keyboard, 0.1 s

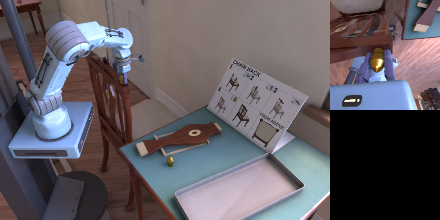R -185 658 1041, -1 100 -1, 68 0 -73, 28. Base. Camera 1645, 0 62 78, 100 0 0

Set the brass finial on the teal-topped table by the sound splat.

> d3 r7 w1 e4 x27
